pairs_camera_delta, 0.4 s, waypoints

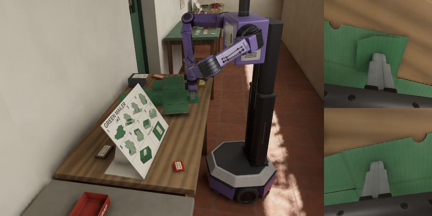R 208 -138 1810, 8 87 48, -2 48 -87, 0. L 202 -68 1670, 8 78 62, -1 63 -78, 0. Base. Camera 781, -8 -87 -48

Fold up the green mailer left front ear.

R: position x=-1 y=+3 z=+2 rotation rx=-0.2 ry=+0.1 rz=-0.2 | L: position x=-4 y=-11 z=-55 rotation rx=+0.0 ry=+0.1 rz=-0.1 | base forward=+0 left=+0 turn_left=+0.0
